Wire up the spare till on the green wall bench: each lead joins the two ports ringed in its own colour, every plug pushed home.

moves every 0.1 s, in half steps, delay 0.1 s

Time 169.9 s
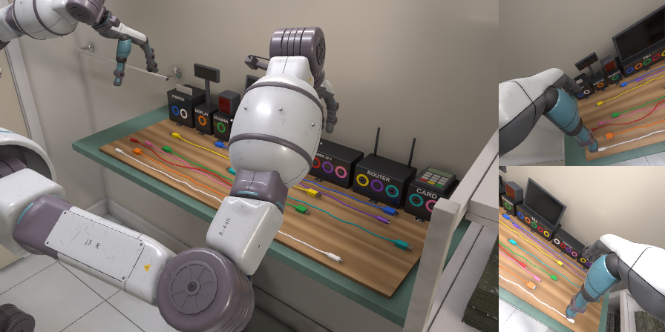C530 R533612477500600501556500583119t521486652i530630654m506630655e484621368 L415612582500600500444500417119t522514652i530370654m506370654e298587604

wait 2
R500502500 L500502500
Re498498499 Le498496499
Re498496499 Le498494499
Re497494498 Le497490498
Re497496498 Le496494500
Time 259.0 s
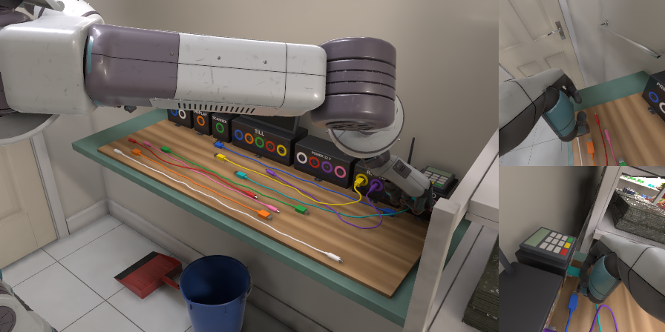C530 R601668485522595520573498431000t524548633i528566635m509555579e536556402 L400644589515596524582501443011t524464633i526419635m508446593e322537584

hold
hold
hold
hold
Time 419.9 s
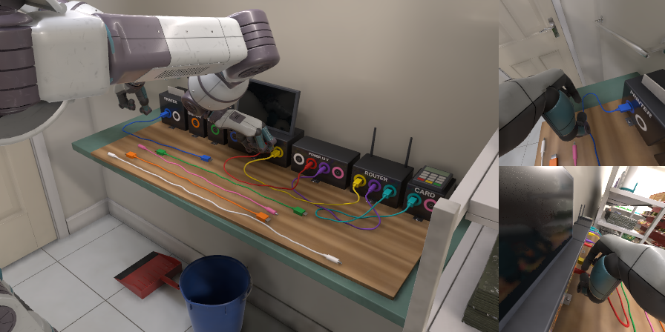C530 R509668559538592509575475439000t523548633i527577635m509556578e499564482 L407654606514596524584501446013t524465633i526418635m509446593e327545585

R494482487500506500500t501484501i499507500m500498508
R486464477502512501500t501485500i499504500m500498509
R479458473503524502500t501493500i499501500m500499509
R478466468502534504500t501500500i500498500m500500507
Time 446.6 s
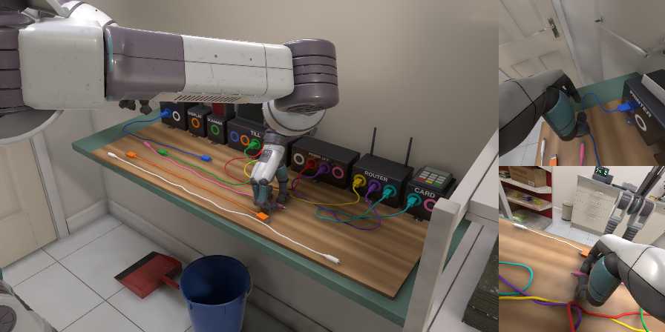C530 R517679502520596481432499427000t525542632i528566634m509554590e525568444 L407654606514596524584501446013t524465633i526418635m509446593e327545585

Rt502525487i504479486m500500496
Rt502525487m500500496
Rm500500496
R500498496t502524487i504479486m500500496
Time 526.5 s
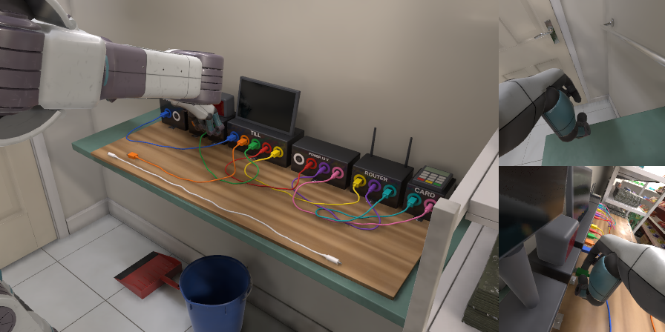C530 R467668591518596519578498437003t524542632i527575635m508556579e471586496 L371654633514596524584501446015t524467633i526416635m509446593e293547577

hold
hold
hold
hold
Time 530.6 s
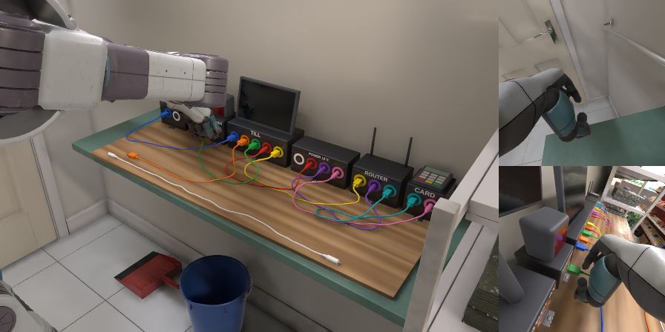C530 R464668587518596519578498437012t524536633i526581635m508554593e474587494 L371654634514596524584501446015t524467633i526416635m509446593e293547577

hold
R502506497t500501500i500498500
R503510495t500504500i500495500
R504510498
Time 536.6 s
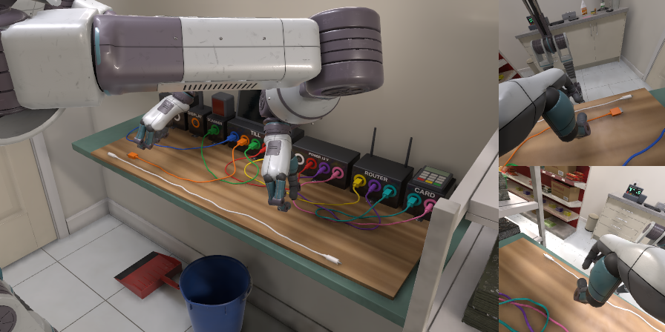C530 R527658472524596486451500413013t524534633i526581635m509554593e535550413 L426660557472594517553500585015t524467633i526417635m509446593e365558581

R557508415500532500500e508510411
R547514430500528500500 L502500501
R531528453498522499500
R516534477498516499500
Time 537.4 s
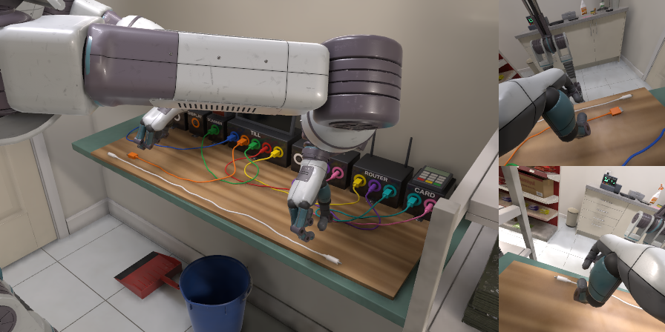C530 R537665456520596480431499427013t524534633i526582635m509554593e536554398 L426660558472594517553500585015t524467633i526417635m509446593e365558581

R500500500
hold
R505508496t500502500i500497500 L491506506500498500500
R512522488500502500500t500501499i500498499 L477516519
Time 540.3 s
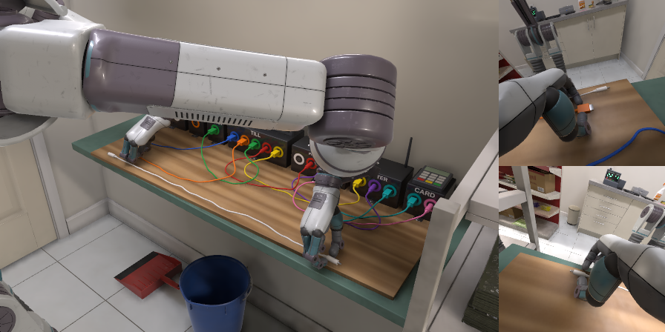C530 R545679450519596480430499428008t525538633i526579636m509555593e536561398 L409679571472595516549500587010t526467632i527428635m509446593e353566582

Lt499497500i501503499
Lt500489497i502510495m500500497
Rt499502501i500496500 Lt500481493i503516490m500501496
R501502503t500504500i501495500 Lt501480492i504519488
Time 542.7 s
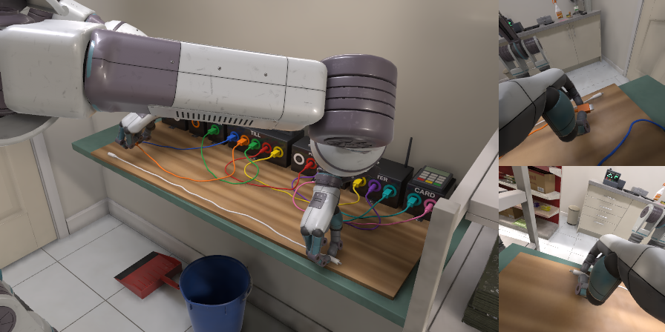C530 R545679450519596480430499428000t525544633i527569635m509555579e536561398 L409666571478595523573500568007t525463633i529429636m509443577e353556583

L520462512502540501500t500490496i501513493m500501501e529464499
Re500494504 L529474518499540502500t500491496i501512493e535472496
L534488521499540502500
L541492525500540500500t501490495i503513492
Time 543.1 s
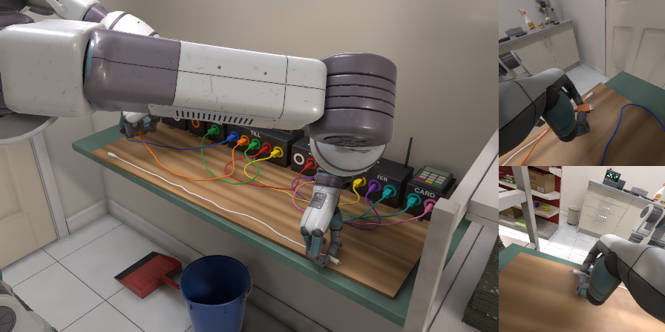C530 R545679451519596480430499428000t525544633i527569635m509556579e536560399 L415660575485595529589500545006t525463633i527429636m509444578e359550582

L541500525502540501500t500490496i502513492
L539506524502540501500t500488495i502515491
Rt502513494i503487493 L539504524500540500500t500485494i502517490
L539502524500542500500t501483492i504519488
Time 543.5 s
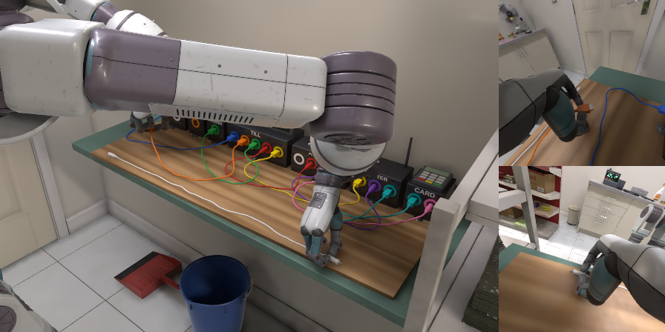C530 R545679451519596480430499428000t525544633i528569635m509556579e536560399 L424660580494595532598501518006t525463633i527429636m509444578e366549581

Rt502511495i502489494 L541504525500542500500t502481491i505521486
Rt501511494 L540504527501540498500t502480490i504522485
Rt502512493i498489493 L540504527501540498500
Rt502513493i500488493 L538506526501540498500
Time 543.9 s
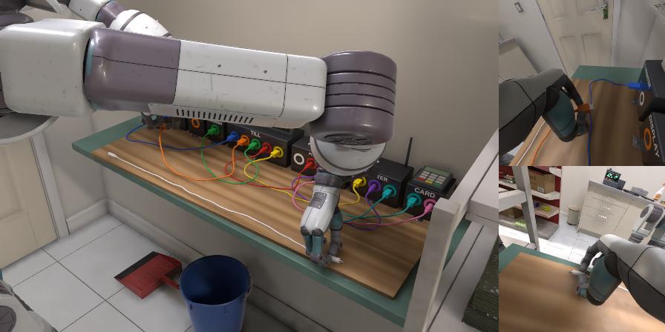C530 R545679450519596480430499428000t525544633i529568635m509556579e536560399 L432660586503595532599500489006t525463633i527429636m509444578e371546580

Rt502515492i501487492 L537510527500540500500
Rt502512494i501489494m500500499 L536514529502540501500
Rt502515492i500487492 L533518530501542498500e497508501
Rt502513493i500488493 L529524529501542498500e482520506
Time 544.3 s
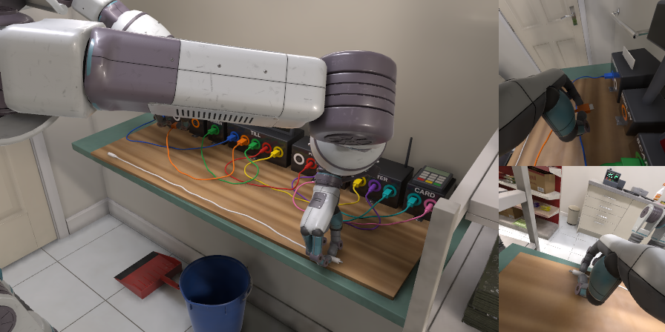C530 R545679450519596480430499428000t525544633i528568635m509556578e536560399 L440663591512595530592501461006t525463633i527429636m509444578e373546579

L521524527501536498500
Rt502516492i503486492 L511518516501520498500
Rt503518491i504483490m500500501 L503506507501508498500
Rt503520490i504482489 L500500500i505522486
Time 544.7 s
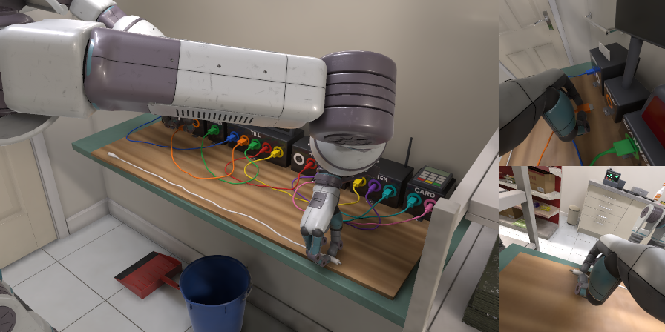C530 R545679450519596480430499428000t525544633i527568635m509556578e536560399 L443666595517595528584501446006t525463633i527429636m509444578e371548580

Rt503518490i504483489 Lt501484493i504518489
Rt503521488i504481487 Lt501488495i503515491m500499498
Lt500492496i502512493m500499499
hold
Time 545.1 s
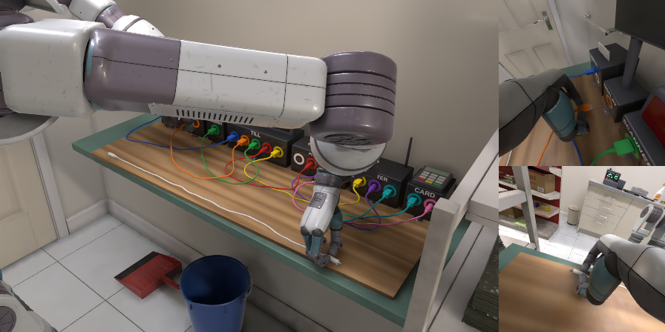C530 R545679450519596480430499428000t525544633i528568636m509556579e536560399 L443666595518594528584500446007t525463633i527429636m509443577e371548580

Rt503523487i504478485 Lm500500501
Rt504524486i505477484
L502502501
L509504512502498501500e498520499
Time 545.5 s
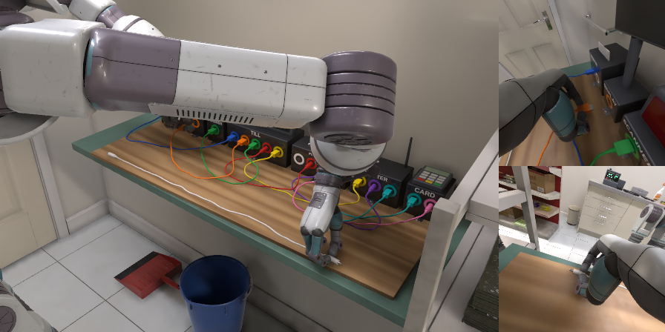C530 R545679450519596480430499428000t525545633i527568635m509556579e536560399 L443666595518594528584500446007t525463633i527429636m509443578e371548580

L515506525503496502500e498538499
Rt503523486i505478485 L518508532506494501500e507536497
L519508530506494501500
Rt503524486i505477484 L520504524t500492497m500501501
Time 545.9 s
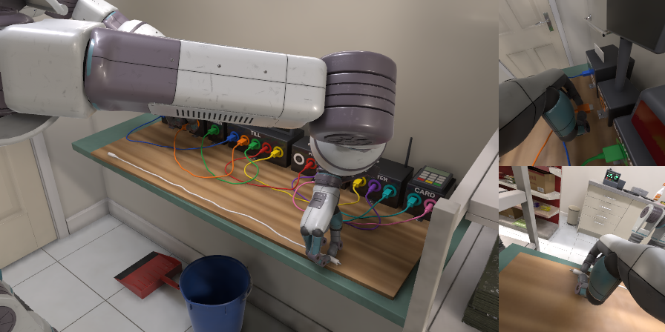C530 R545679450519596480430499428000t525545633i527568635m509556579e536560399 L447667601515594531586503449007t525463633i527429636m509443578e372554579

L517502518
L512500512
L506500509
hold
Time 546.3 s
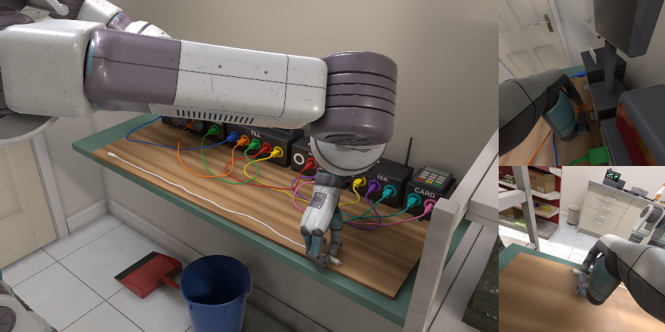C530 R545679450519596480430499428000t525545633i528568636m509556579e536560399 L449667604515594532586504449006t525463633i527429636m509444579e374555578

hold
hold
L499500502493494500500
L496500502488492500500
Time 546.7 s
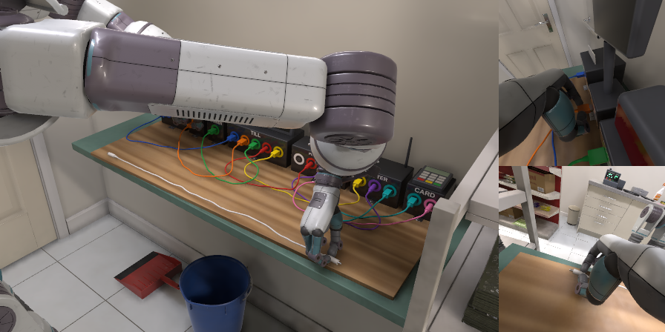C530 R545679450519596480430499428000t525545633i528568636m509556579e536560399 L449668603515594531587503450006t525463633i527429636m509444579e374555578

L498500503490494501500t501490496i503513492
L500500504t501491496i503512493
L502500504
L506500506
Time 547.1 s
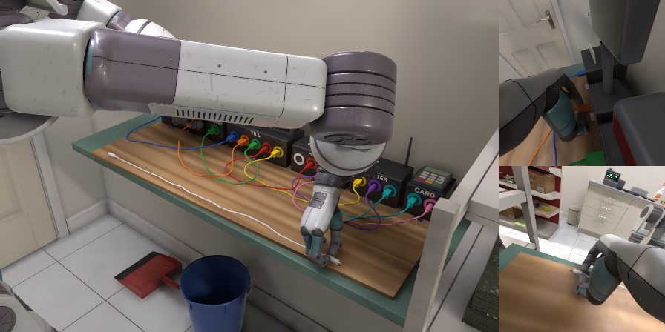C530 R545679450519596480430499428000t525545633i528568636m509556579e536560399 L449668604513595527588501453006t525463633i528429636m509444579e373555578

L507500507t501489496i501514492
L508500510t502487495i502516491
Rt503521488i504479486 Lt503485493i503517489
Rt503524486i505477484 L506500506t503483492i503519487
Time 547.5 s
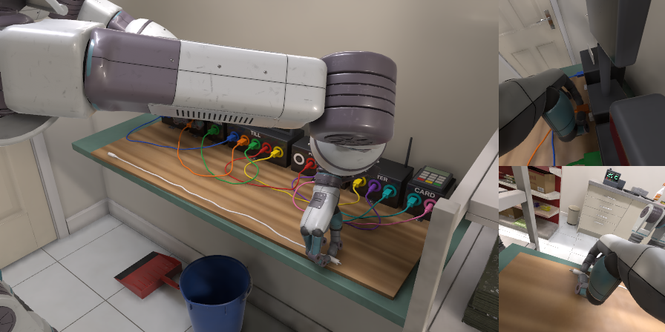C530 R544679450519596480430499428000t525545633i528568636m509556579e536560399 L449667605514595527588501453005t523463633i531429636m509444579e374555578

Lt504481491i500521486
Rt503520488i504480486m500500499 Lt505480491
Rt503519489i504481487
Rt503521488i505480486
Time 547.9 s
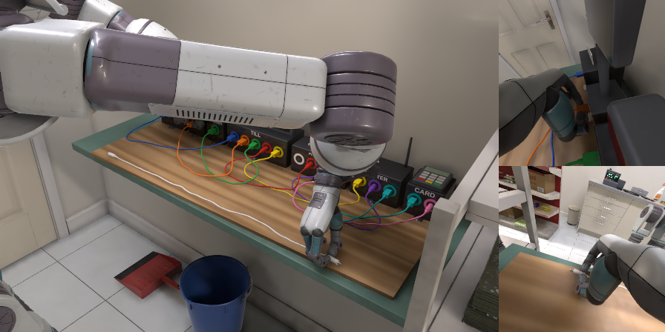C530 R545679450519596480430499428000t525544633i528568636m509556578e536560399 L450667605514595527588501452006t523463633i528429636m509444579e374555578

Rt503519489i504481487 L502502504
Rt503517491i504483489
Rt502517491 Lt505478489i505524484
Rt502514493i503486491 L501502505t505476488i505525482
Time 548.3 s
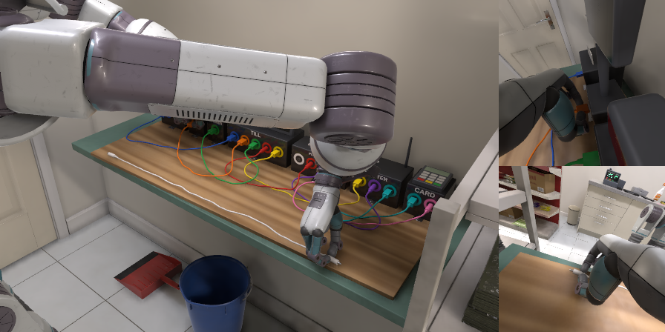C530 R545679450519596480430499428000t525544633i527568636m509556578e536560399 L450667605514595527588501452006t523463633i527429636m509444579e374555578

Ri503486492 L503504507
Rt502512494i503488493 L502504508
Rt502514493i503486491 L504504509
Rt502517491i503483489 L505502510
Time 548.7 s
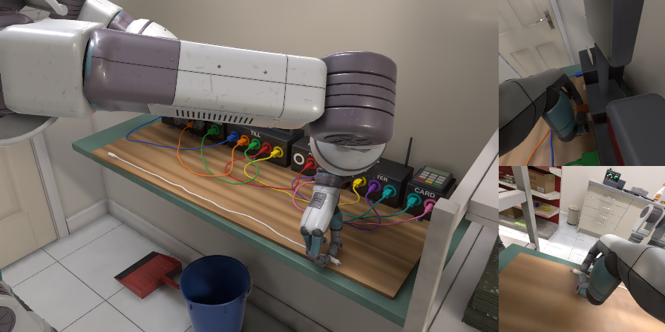C530 R544679450519596480430499428000t526544633i529568636m509556578e536560399 L450668605514595527588501452006t523463633i527428636m509444579e374556578

Rt502519489i502481487m500500501 L507502511
Rt502517491i503483489 L505502508
Rt503519489i504481487 L502502504
Rt502517491i503483489
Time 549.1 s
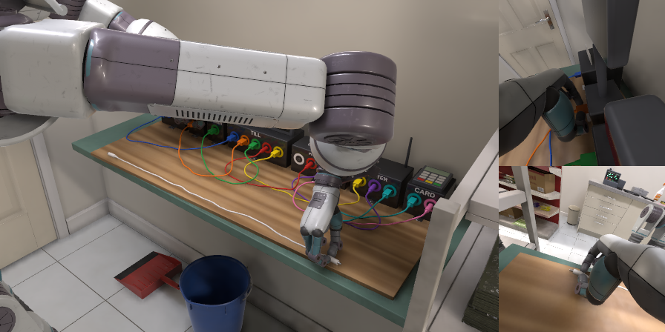C530 R544679450519596480430499428000t526544633i528568636m509556579e536560399 L450668606514595527588501452006t523463633i527428636m509444579e374556578

Rt502516492i503484490m500500499
Rt502517491i503483489
Rt502519489i504481487
R502498501t503523487i505478485 Lt505482492i504519488
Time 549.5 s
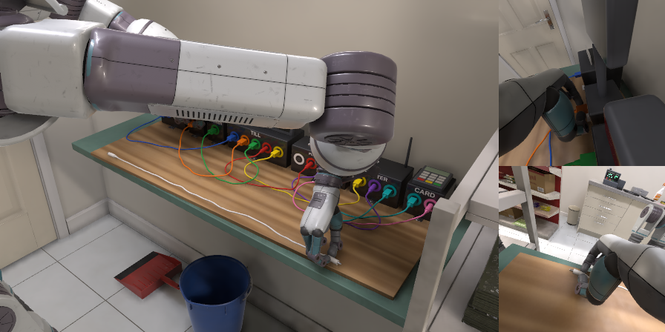C530 R545679450519596480430499428000t525544633i528568636m509556578e536560399 L450668606514595527588501452006t523463633i527429636m509444579e375556578

R502480501t503524486i505477484m500500501 L500502500t501495498i501506497
R502458501500496500500t503522487i504479485 Lt500501500i501500500
R499436502499484502500t503518490i504482488m500500499 L499502497i500499500
R498428503496472502500t502514493i503485491m500501497 L499502497t500502500i500499500
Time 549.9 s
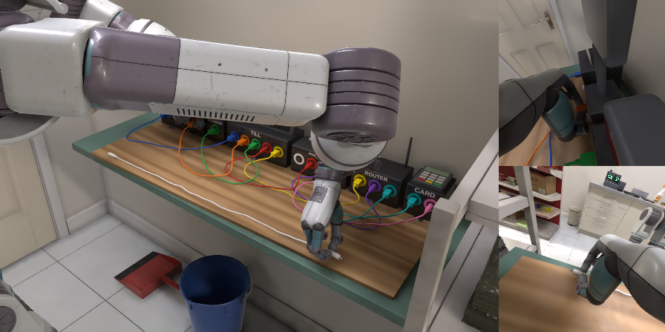C530 R545671450520596481434499425000t525544633i528568636m509556578e536556396 L450668606514595527588501452008t523464633i527427636m509444579e374556578

R491428518495464504500t501511494i502488492m500501498 L500502496
R488440535495462504500t502514493i503486491 L499502495t500504500i500497500
R481462554493462503500t502517491i504483489m500499502e501478552 L499498495t501506500i499491499m500501505
R477484565493462503500t502519489i504481487e497486573 L498492496500498500500t501504500i498488498m500502509
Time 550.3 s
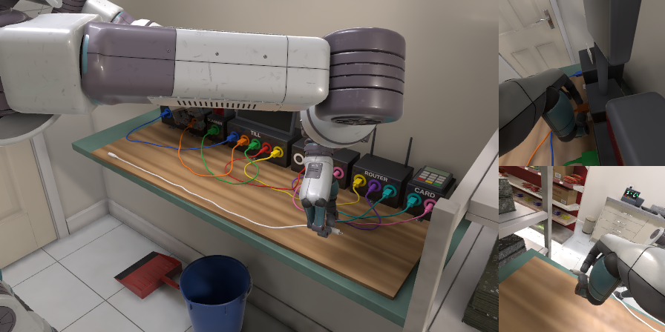C530 R542659456522596484455495411000t525544633i527568636m509557577e537550399 L450668605514595527588501452013t523468633i527423636m509445580e374556578

R473496575493462503500t502517491i504483489 L494478491500494500500t501501500i498492499m500502509
R473500575493462503500t502513494i503487492 L487464483500488500500t501498500i499498500m500500508
R470504573495462501500t501510495i502489493 L477462469500476500500t500497500m500499506
R471506571495462501500 L469470458500466500500t500497500i500502500
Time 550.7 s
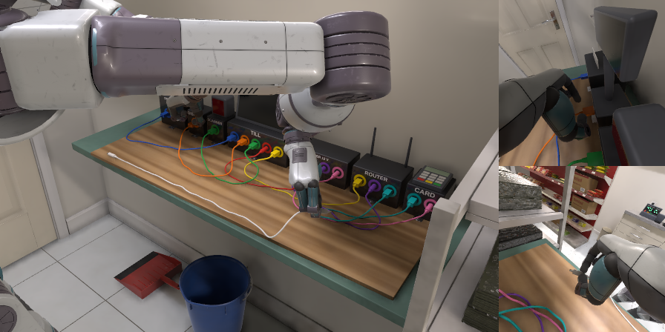C530 R537659472524596486481490402000t526544633i530568636m509556578e535550416 L447662601511595528592501461017t524468633i525416635m509446590e372553579

R472504572495462501500 L463478457499462502500t500498500
R474504573493462500500 L459486459497462501500
R471502574494462499500 L456494464497462501500
R471502574496462500500e477494575 L455498466499460502500
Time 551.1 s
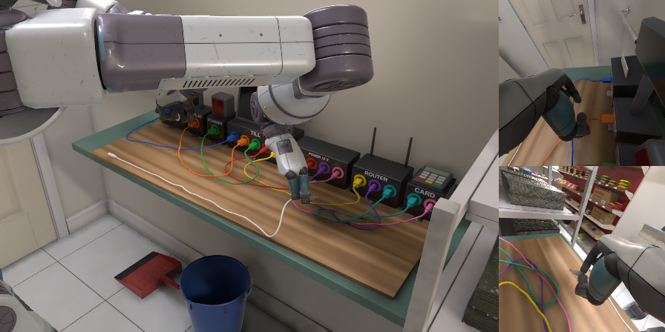C530 R532660487527596488508485401000t525544633i527568636m509556578e531551431 L439658593504595530599500486014t524466633i526417635m509446592e369554580

R471502574496462500500 L455500466499460502500
R472502572496462500500t502512494i503488493 L455500466499460502500
R471504571494462499500t502515492i503486491 L454502465497460501500e475508506
R472504572494460499500t501512494i502488493 L454504465497462501500e480492506
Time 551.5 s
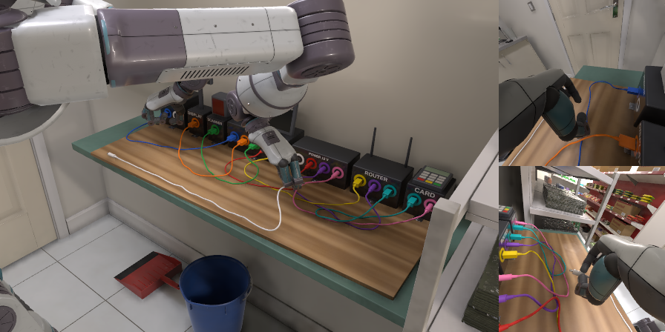C530 R526660502530595492534482408000t526544633i530568636m509556578e526550446 L429658586495595529599501514014t524466633i526417635m509446592e365556581

R471504574495460497500t501511494i500489493 L453502466498462499500e480482506
R472504572497462498500t502513493i502487492 L453502466500460500500e473492507
R477508573497462498500t502516491i503485490 L453502466497460501500e464504506
R486516569497462498500t502518490i501482488 L453504466497460501500
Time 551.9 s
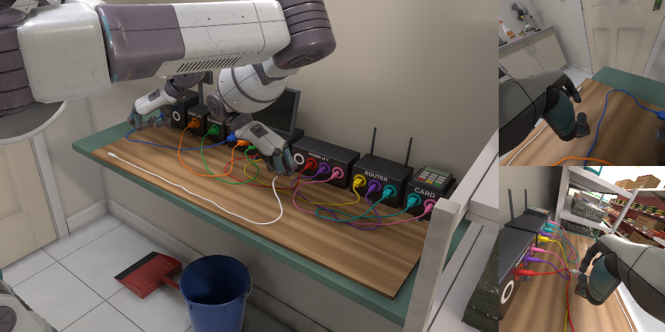C530 R521661517533595497557478421000t525544633i534567635m509556578e520549458 L420658579488596527592500539014t524466633i526417635m509446592e359555582

R500524558496466495500t504521488i498481487 L453502469498460499500
R511528544498472496500t505523486i502478485 L454504467498460499500
R510520522499484497500t505525485i504477483 L453504466497460501500
Ri505477484 L454502467497460501500
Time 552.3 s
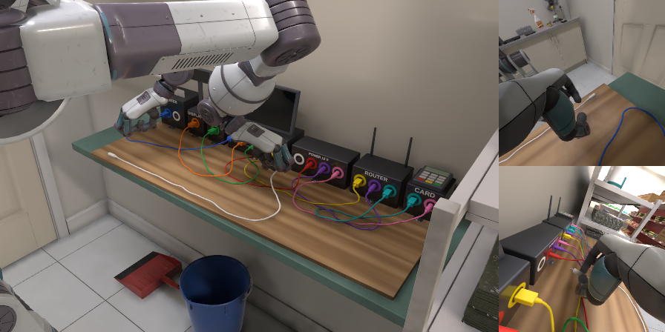C530 R521666527535594501571474434000t525544633i527568636m509556578e515551465 L410659572482596522577500563014t524466633i526417635m509446592e349557584

L454508467498462499500
R501500498502500501500t504521488i504480487 L458518470498462499500
Rt504517490i503484489m500501498 L468532480498464499500
Rt503513493i502487492 L483536490498470499500
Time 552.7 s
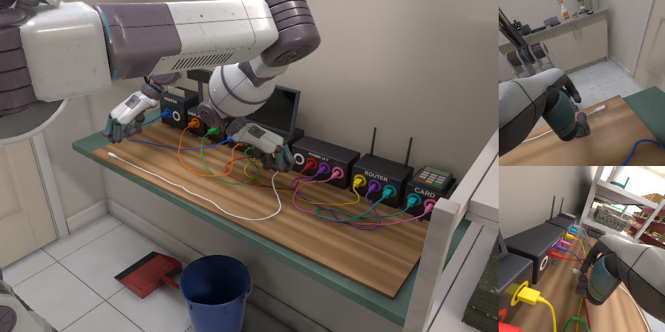C530 R522666526535594502571475435000t525544633i528568636m509556578e516551464 L402662566477596516558500582014t524466633i526417635m509446592e338560584

Rt503511494i502490493 L493524496498482499500
Rm500500501
L502500501500500500500
hold
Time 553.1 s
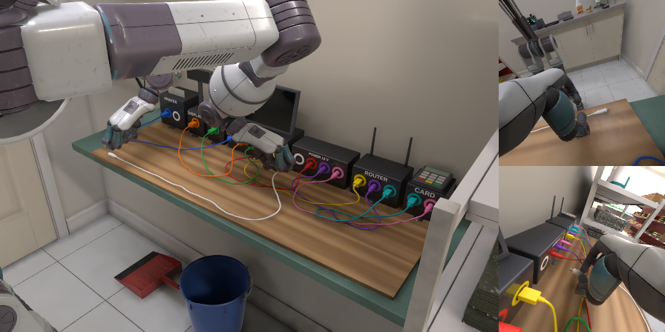C530 R522666527535594502571475434000t525544633i528568635m509557577e516551464 L401665566476596514551501586014t524466633i526417635m509446592e336562584

hold
hold
hold
hold
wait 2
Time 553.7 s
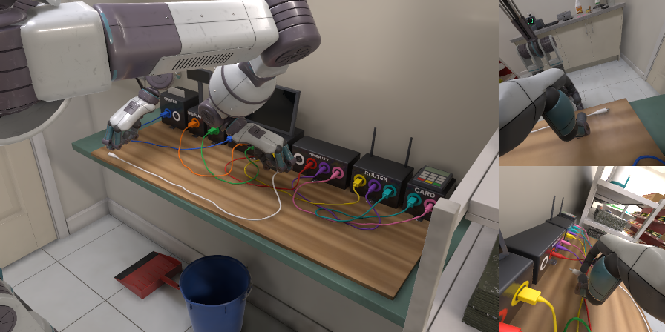C530 R522666526535594502571475434000t525544633i528568635m509557577e516551464 L401665566476596514552501586014t524466633i526417635m509446592e336562584

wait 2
R501500503500498500500
R516504517499492502500
R530506535497484501500t502510495i501490495m500499501
R538506542497480501500i501491495
R533506539499482502500t503512494i502489494e501508498
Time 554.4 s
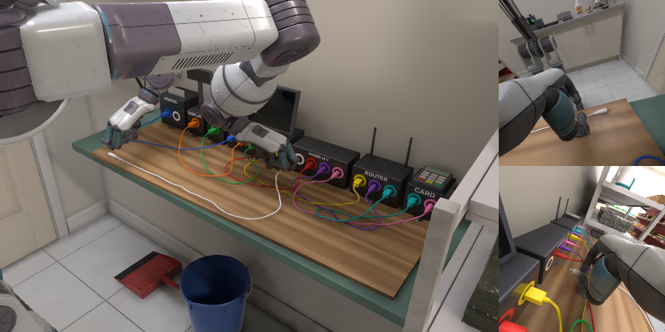C530 R526667531534594503576474440000t525544633i527568635m509556578e515551466 L401665566476596514552501586014t524466633i526417635m509446592e336562584

R523504528500488500500t503514493i503487493e506518490
R515502518t503516492i503485491e506522490
Rt503518490i502483489
Rt502514492i499486491m500500499
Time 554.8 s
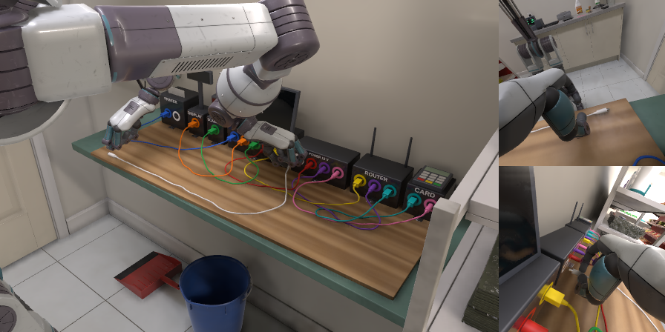C530 R530667536533594505580474446000t526544633i530568636m509556578e516554464 L401665566476596514552501586014t524466633i526417635m509446592e336562584

Rt502510495i501490494m500501499
R500502500t502509495i501492495
Ri499491495
Ri501492495m500500501
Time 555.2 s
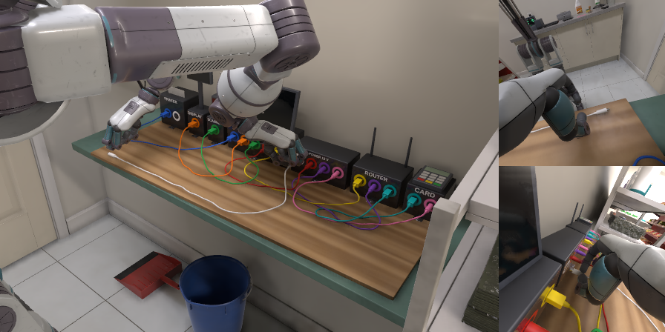C530 R530667536534594505580474446000t526544633i528568636m509557577e516554464 L401665566476596514552501586014t524466633i526417635m509446592e336562584

hold
hold
R502500504495506504500
R505498508491510506500
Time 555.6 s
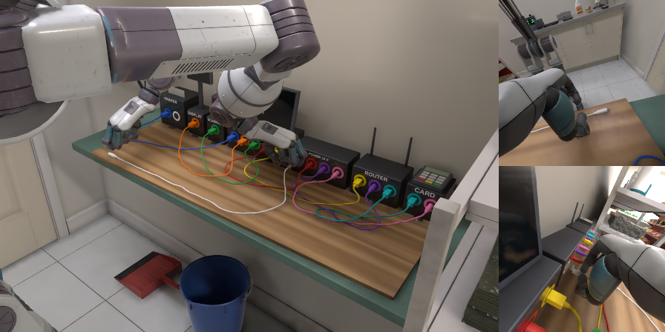C530 R530667536534594505580474446000t526544633i528568635m509557578e515554465 L401665566476596514552501586014t524466633i526417635m509446592e336562584

R504498509492508505500
R504500505497504501500
R504502505
R506500506
